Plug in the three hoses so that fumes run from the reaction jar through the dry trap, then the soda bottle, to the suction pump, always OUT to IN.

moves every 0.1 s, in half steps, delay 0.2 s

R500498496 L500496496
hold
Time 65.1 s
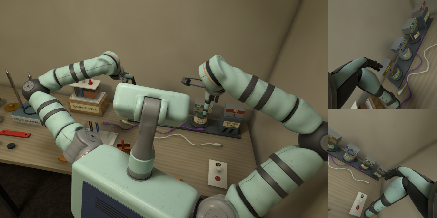C538 R545607398500600500548500588081t513490603i520589604m505590605e594583337 L467639460500600500452500412081t513510603i520411604m505410605e387618421

Li501500500
R502496498 L500498498m501500500
Li502500500m502500500
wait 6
Ri501500500
Rm501500500
Ri502500500m502500500
hold
hold
hold
hold
hold
B499503505
B496512519
B492523536
B489531550
B487536559
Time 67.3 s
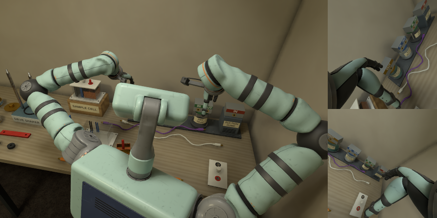C538 R541608400499600500544500590081t513490603i520589604m505590605e588582345 L460639459499600500455500410081t513510603i520411604m505410605e376618416

B486538562
B487536558
B490530548
B493520534
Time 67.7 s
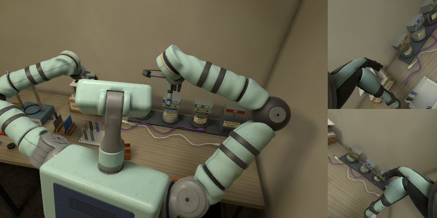C538 R501607413501600500525500597081t513490603i520589604m505590605e565582366 L410639455501600500474500403081t513510603i520411604m505410605e343618397

B497509516
hold
hold
hold
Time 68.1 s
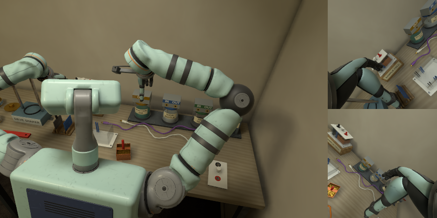C538 R490607415500600500519500598081t513490603i520589604m505590605e557583372 L397639451500600500480500402081t513510603i520411604m505410605e333619391

hold
hold
hold
hold
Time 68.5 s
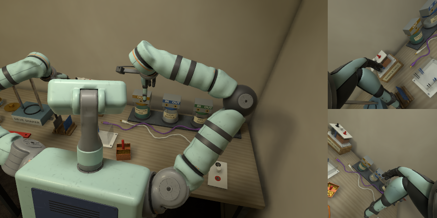C538 R490607415500600500519500598081t513490603i520589604m505590605e556582372 L397639451500600500480500402081t513510603i520411604m505410605e333618390

hold
hold
L506502501499500498500
L516510508497498497500e508512527
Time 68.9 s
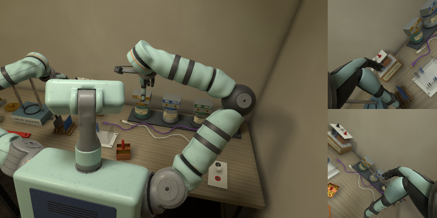C538 R491608415500600500519500598081t513490603i520589604m505590605e556583372 L398639451500600500480500402081t513510603i520411604m505410605e333618390

L532518514495496497500e516516543
L551526519493498496500e529514559
L567530521492500498500e541508568
L578526517495500505500e554496573
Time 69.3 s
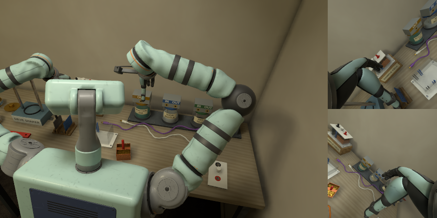C538 R491607415500600500519500598081t513490603i520589604m505590605e556583372 L404644455503600495482496402081t513510603i520411604m505410605e337621398

L581522514498500510500e564484572
L576516509502500515500e565472560
L563512503506500516500e565466547
L545506503507498514500e553472534
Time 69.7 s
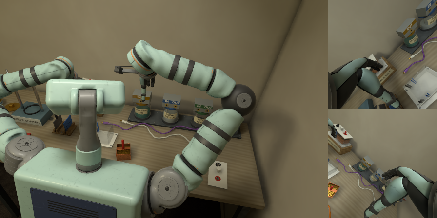C538 R491607415500600500519500598081t513490603i520589604m505590605e556582372 L421650458496600493482492402081t513510603i520411604m505410605e349617413

L528500503506498510500e536476519
L513498499505500505500
hold
hold
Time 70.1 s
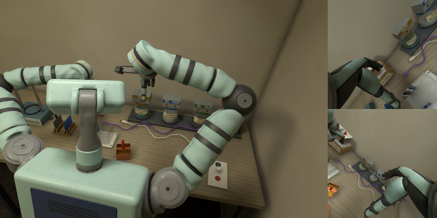C538 R491608415500600500519500598081t513490603i520589604m505590605e556583372 L428651460487599497484495401081t513510603i520411604m505410605e357612418

hold
hold
hold
hold
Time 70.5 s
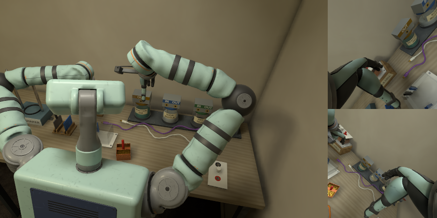C538 R491607415500600500519500598081t513490603i520589604m505590605e556583372 L428651459487599497484495401081t513510603i520411604m505410605e357612418

L499494496
hold
hold
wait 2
R497500497499500504500
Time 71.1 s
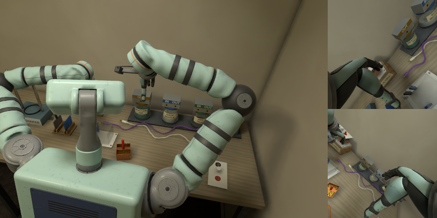C538 R491607415500600500519500598081t513490603i520589604m505590605e556583372 L428651459487599497484495401081t513510603i520411604m505410605e357611418

R493504496498502510500e504502501
R486510497494504517500e505502497
R479512495492506525500e506504500
R471516493488510532500e508508500
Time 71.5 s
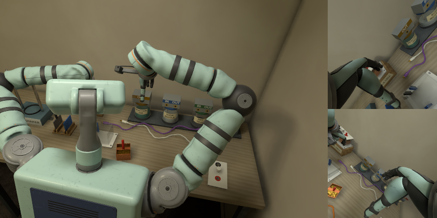C538 R488610415490599497521505598081t513490603i520589604m505590605e557583372 L428651459487599497484495401081t513510603i520411604m505410605e357611417

R464518489483514543500e511508497
R456516485477518552500e516512496
R449510483468524562500e516512496
R443502480459532572500e516512494
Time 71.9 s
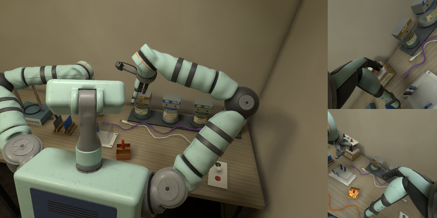C538 R479613413462591487526524593081t513490603i520589604m505590605e559584371 L428651459487599497484495401081t513510603i520411604m505410605e357611417

R439488481451542581500e520514493
R441472487439550586500e520514493
R447454497425558593500e521516491
R461440515414566598500e521518489
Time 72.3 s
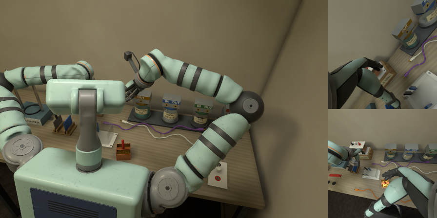C538 R465610409413546480523571566081t513490603i520589604m505590605e563586369 L428650459487599497484495401081t513510603i520411604m505410605e357611417

R481432536401572601500e521518489
R506430559390576602500e521518489
R535440581383578605500e523520489
R564460597380578608500e521520489
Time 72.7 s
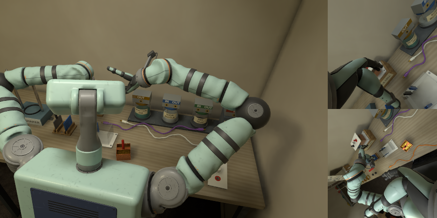C538 R461592422413468539462592489081t513490603i520589604m505590605e567589366 L428651459487599497484495401081t513510603i520411604m505410605e357611417

R591486605380580610500
R612518602384580611500
R628546592392580611500e519522490
R637572571399582609500e517518488
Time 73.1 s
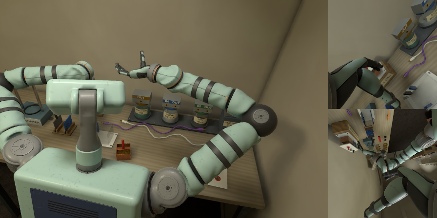C538 R480591444474482595405520477081t513490603i520589604m505590605e571593362 L428651459487599497484495401081t513510603i520411604m505410605e357611417

R637592547410584603500e516516487
R631602520421584594500e513514489
R620606499432584584500e511512490
R606604479441582572500
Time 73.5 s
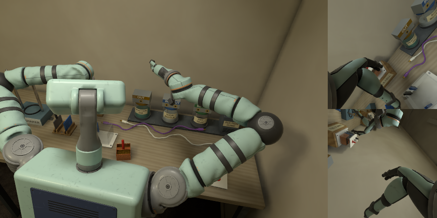C538 R515616455523558578434450556081t513490603i520589604m505590605e576597359 L428650459487599497484495401081t513510603i520411604m505410605e357611417

R591596465451576558500
R577582457459568548500 L500496498
R561568455466560537500
R548554458473550526500
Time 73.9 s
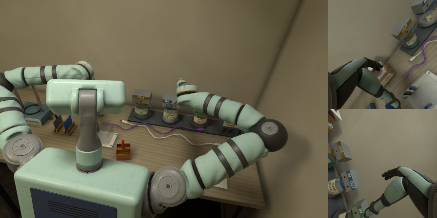C538 R533636448523588542491459591081t513490603i520589604m505590605e578600356 L428651459487599497484495401081t513510603i520411604m505410605e357611418

R534538463479540517500
R524526471485528511500
R513514483490516506500
R504504491495508503500
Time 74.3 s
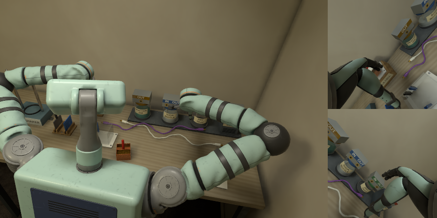C538 R541646440519596520525475594081t513490603i520589604m505590605e579601354 L428650459487599497484495401081t513510603i520411604m505410605e357611418

hold
hold
hold
hold
R499496498
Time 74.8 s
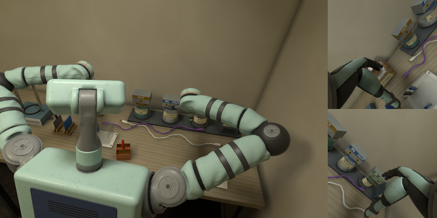C538 R542647439518597518528478593081t513490603i520589604m505590605e579600354 L428650459487599497484495401081t513510603i520411604m505410605e357611418

R497494497
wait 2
R500496498
hold
R499502498e504514507 L500502498
R498518500e516552518 L500518500498500500500e504520509
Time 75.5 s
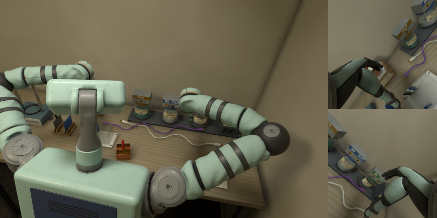C538 R542647439518597518528478593081t513490603i520589604m505590605e579600354 L428650459487599497484495401081t513510603i520411604m505410605e357611418

R500534502498500500500e522586526 L500534502e502538515
R501538502e522598526 L500536502e500546515
R502524500e519584521 L500524500e499538512
R500500494504500501500e514554512 L498502493502500500500
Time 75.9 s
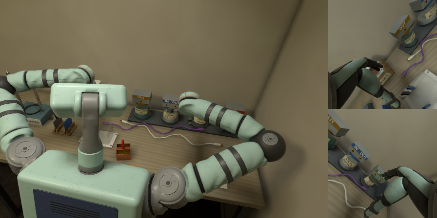C538 R542655439518597516528479594081t513490603i520589604m505590605e583616359 L428659460487599496484494402081t513510603i520411604m505410605e357618420

R497486489e507522504 L497488489
Re500508506
hold
hold
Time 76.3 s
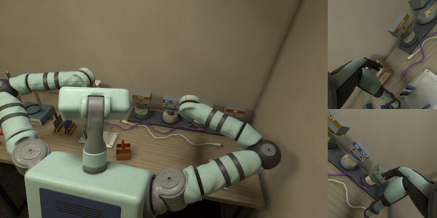C538 R542654438518597518528477593081t513490603i520589604m505590605e585623360 L428658459487599497484495401081t513510603i520411604m505410605e356620420

E499500
E486495
E459486
E426474
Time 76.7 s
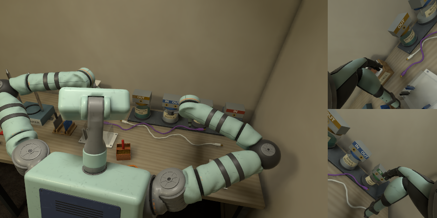C538 R542654439518597518528478593081t513490603i520589604m505590605e584623360 L428658459487599497484494402081t513510603i520411604m505410605e357620420

E399465
E388462
E397465
E424474
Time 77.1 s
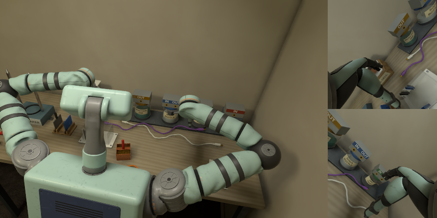C538 R542654438518597518528478593081t513490603i520589604m505590605e584623360 L428658459487599497484495401081t513510603i520411604m505410605e357620420

hold
hold
hold
hold
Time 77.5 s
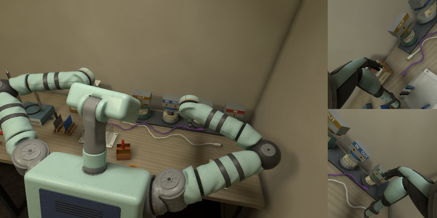C538 R542654438518597518528477593081t513490603i520589604m505590605e584623360 L428658459487599497484495401081t513510603i520411604m505410605e357620420

hold
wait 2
R502516514t500504501i500492501m500495500 L506516515t500496501i500508501m500505500
R506534533t500510501i500487501m500489500 L512534532t500490501i500513501m500511500
R507542541t500512501i500487500m500488500 L514542542t500488501i500513500m500512500
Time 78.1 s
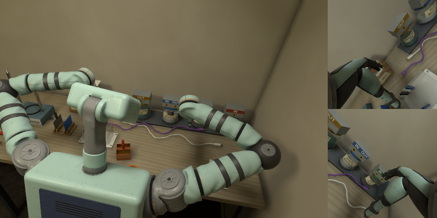C538 R542657441518597518528477593081t513492604i520584605m505587605e584624361 L429661461487599497484494401081t513508604i520416605m505413605e357621421

R508542542499500498500t500513500i500489500m500488500 L514544542t500487500i500511500m500512500
R507544541t500511500i500488500m500488500 L512544538t500489500i500512500m500512500
R507544541t500512500i500488500m500488500 L509544535t500489500i500512500m500512500
R508546538t500512500i500495500m500488500 L507544532t500488500i500505500m500512500
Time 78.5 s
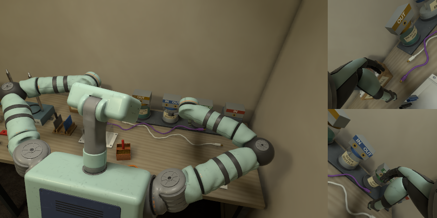C538 R544667451518597517528478593049t513507605i520567605m505571605e584629368 L432671471487599496484494402049t513493605i520432605m505429605e361627426

R507546536i500495500m500495500 L504544529i500505500m500505500
R506544534t500503500m500496500 L500544524t500497500m500504500
R505542531t500499500i500499500m500499500 L496542517i500501500m500501500
R504542529t501510498i500494499m500493498 L493540510t501490498i500505499m500507498
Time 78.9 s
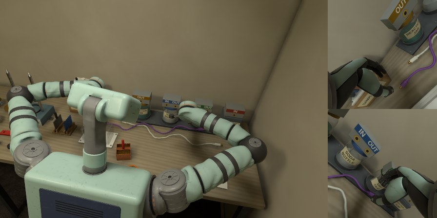C538 R545677459518597517528478593033t513517605i520562605m505563605e582635374 L432681477487599496484494402033t513484605i520438605m505437605e363634429

R505542526t500502500i500499500m500499500 L489540505t500498500i500501500m500501500
R504544524t500510498i500495499m500495499 L486540504t500490498i500505499m500505499
R503544523t499497501i500502501m500502501 L486540502t499503501i500498501m500498501
R503538521i500502500 L485536500i500498500
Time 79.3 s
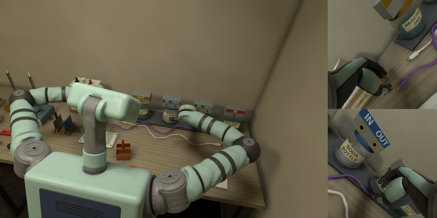C538 R546687465518597517528478593025t513521604i520558605m505559605e581641379 L430690479487599496484494402025t513479604i520441605m505441605e362639429

R504532518t500495501 L487528499t500505501
R501516508 L493514499i500499500
R500502500
hold
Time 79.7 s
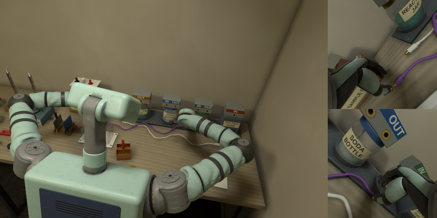C538 R547695469518597517528478593029t513518605i520560605m505560605e579645382 L428697480487599497484494402029t513482605i520440605m505440605e360642429

hold
R498514510504502498500t500503500i500498500m500497500 L515514495
R496530521505506498500t500504499i500499500m500499499 L531530491t500498500i500502500m500502500
R498532521504506498500t500509499i500498500m500497499e484522524 L530534493t500494499m500502499
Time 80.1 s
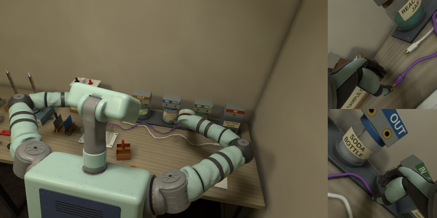C538 R546697471519596519529476593027t513519605i520559605m505559605e579647383 L430700479487599497484495402030t513482605i520439605m505440605e362643429

R501528513504504498500t500501500i500500501m501500500e488516516 L520532496t500499500m500501500
R500524504t500504499i500498500m500498500 L508530494
R497520499t500497500 L500524496
R497512499 L498512496
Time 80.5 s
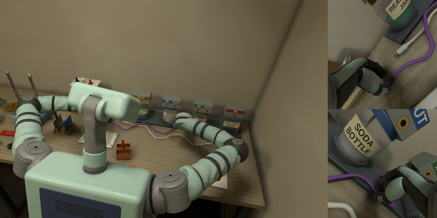C538 R547703474520596520532474591022t513524604i520559606m506558605e576651386 L434706479487599496484494402026t513479605i520441605m505441605e366648432

L498510496
R500498500
Rt500501500i500498500m500498500 Lt500497500i501502501m500503500
Rt500504500i500496500m500496500 Lt500495500i501503501m500505500
Lt500495500i501503501m500505500
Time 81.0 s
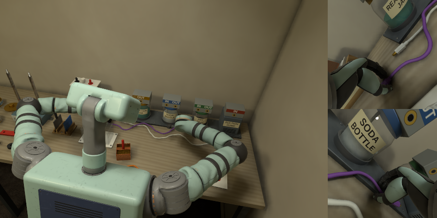C538 R546705474520596520531474591022t513522604i520557605m505556605e576652386 L434707479488599498484496401025t513480605i519442605m505442605e366649432

Ri500495500m500496500 Lt500495500i500505500m500505500
Rt500503501i500495500m500496501 L498510495496500502500t500495500i500506500m500505500
Ri500494500m500496501 Lt500495500i500507500m500505500
Rt500504500i500493499m500495500 Lt500500499m500501500
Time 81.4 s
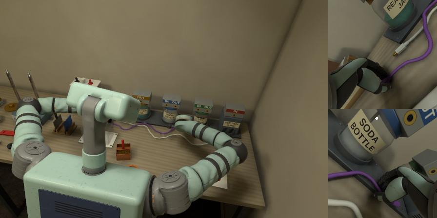C538 R547705474520596521532474591015t513526604i520555606m505551605e576652386 L434707479488599498484496401016t513474605i520443606m505448606e366648432

Rt500506500i500491499m500494500 L498512495t500500499i500509499m500500499
Rt500502500i499491499m500494500 Li500510498
Ri499491499m500494500 Li500511499
Rt500500499i499490499m500493499 Li500509499
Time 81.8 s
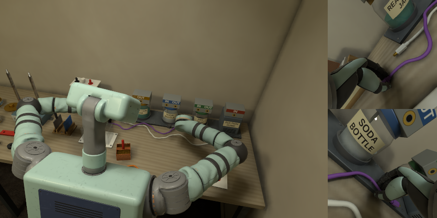C538 R547704474520596521532473591008t513528605i521551607m505546606e576652386 L434707479488599498484496401015t513474604i520447606m505448605e366648432

Rt500501499i499491498m500493499 Lt499500500i500509499
Ri499491498 Lt500497499i499505498m500502499
Rt500507498i499496498m499497498 Lt501492498i498506497m500504499
Rt501513497i498496499m499495497 Lt501487496i498508496m500506498
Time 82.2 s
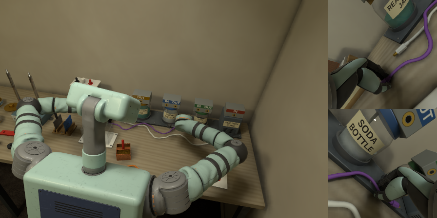C538 R547704474521596521531473591005t513525605i521543606m506542607e576651386 L434707479488599498484496401012t512475604i521452607m505448605e366648432

Rt502518495i498494498m499492496 Lt501487496
R500504496t502517495i498493497m499492496 L498508495
R500496485498500501500 L500492496
R501488471t502517495i497492497 L504474494
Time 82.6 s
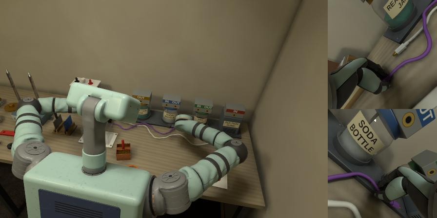C538 R546704474521596521531474591002t512528605i520543606m506542606e576651386 L434707479488599498484496401010t513473604i521452606m506449605e366649432

R515474460498502501500m499491495 L520456491500502500500t501490497i498507498
R532462453496504502500 L537452486500504500500t501492498i498506498m499504498
R544456450495506502500t502517494m499490495 L552452484500506500500
R550458450495506502500 L556454484500506500500e547476517
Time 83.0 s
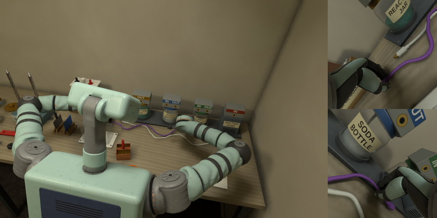C538 R549701468520596519532475591002t512528605i520543606m506543606e581647379 L438701478488599497483495402010t513473604i521453606m506449605e368645433

R542466457495506502500 L547462488500506500500i499505498m500503499
R530474469496504502500i498491497 L532472493
R515486485t501516495i498492497m498491495 L515484495500502500500
R502494495t501512497i499495498m498493497
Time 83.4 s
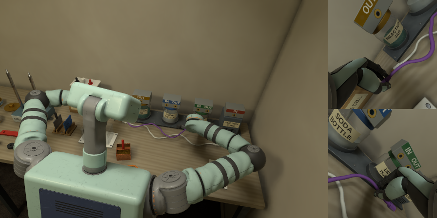C538 R560692457519597515537479591002t513528605i520542606m507542607e585640369 L449692475487599498479495402010t512474604i520453606m505449605e376640436

Rt500510497
R497498499498502501500
Rt501511497
hold
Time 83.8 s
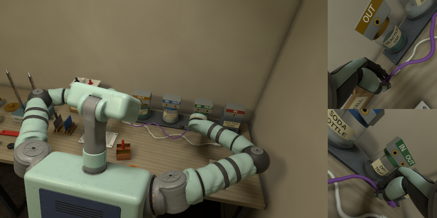C538 R560692457519597514537479591002t513527605i520540605m506543607e586640368 L450691475487599497478495403010t512474604i520453605m505449605e377640436

hold
hold
hold
L497500499
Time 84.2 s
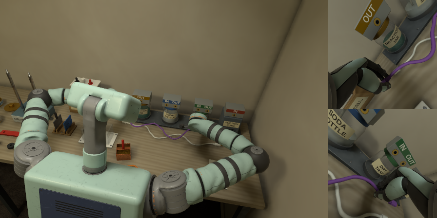C538 R560692457519597514538480590002t512526605i520540605m506542607e585640368 L450691475487599498478495403010t512474604i520453605m505449605e377640436

hold
hold
hold
R516498478498502501500 L515498485500502500500
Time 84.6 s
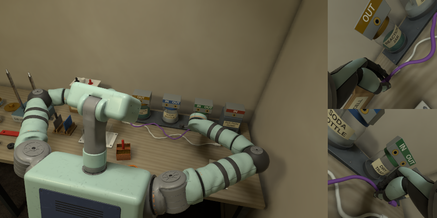C538 R560692457519597514538480590002t512526605i520540605m506542607e585640368 L450692475487599498478495403010t512474604i520453605m505449605e377640436

R534498457496504502500 L533502470500506500500
R544498446495506502500 L546502460500506500500
R550498441495508502500 L550502459500506500500
R552500440495508502500 L550504459500508500500
